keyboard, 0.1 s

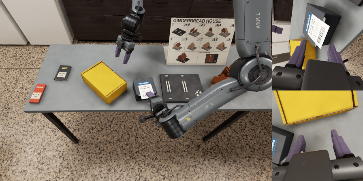R -66 663 661, -28 93 -25, -68 0 74, 62. L 94 701 411, -24 57 79, 21 82 -53, 52. Base. Camera 1678, 3 83 55, 100 -3 0

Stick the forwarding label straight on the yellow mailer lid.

L> f1 e2 j1
